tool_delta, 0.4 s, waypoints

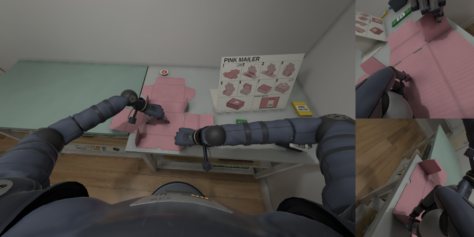R 28 603 239, 3 97 26, -99 0 12, 0, tips 15 38 125, 17 54 126, 6 43 75, -10 40 66, -21 39 59. L -110 645 379, -1 100 0, -100 -1 -5, 73, tips 15 12 123, 15 -107 123, 6 -44 74, -10 -40 66, -21 -39 59. Base. Head 4 58. Camera 1458, 0 85 53, 100 0 0

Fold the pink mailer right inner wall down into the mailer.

R483502494500500500500t502520492i504479491m500500497r500500497l501500497 L501501511496500501485t501498501i501503501m500500500r500500499l500500499 B500500500 E499499
